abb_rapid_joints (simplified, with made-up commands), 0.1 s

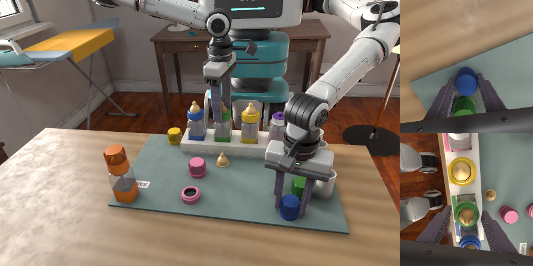R joints 107 23 -110 120 -82 71 -163, 333 -58 146, 0 0 -100, 97 -23 0, 65. L joints 86 17 -109 59 -82 70 -152, 577 139 35, 0 0 -100, -23 -97 0, 46. Torso joints 374. Base. Camera 1050 57 558, -80 -21 -56, -21 98 -7
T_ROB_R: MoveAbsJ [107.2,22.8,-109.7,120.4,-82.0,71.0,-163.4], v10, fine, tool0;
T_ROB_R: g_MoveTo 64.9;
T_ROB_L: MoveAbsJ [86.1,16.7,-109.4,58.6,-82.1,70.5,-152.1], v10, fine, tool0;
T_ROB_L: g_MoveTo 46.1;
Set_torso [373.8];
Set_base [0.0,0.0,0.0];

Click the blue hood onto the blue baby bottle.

T_ROB_R: MoveAbsJ [107.2,22.7,-109.7,120.4,-82.1,71.0,-163.9], v10, fine, tool0;
T_ROB_L: g_MoveTo 36.9;
